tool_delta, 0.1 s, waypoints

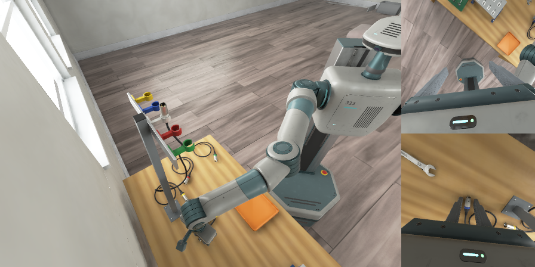R -40 830 226, 3 100 3, -76 0 65, 34. L 562 379 275, 0 100 0, -98 0 20, 128. Camera 854, -4 72 69, 100 5 0

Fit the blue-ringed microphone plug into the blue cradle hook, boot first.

R501499509500501501500 L500499500500500500500
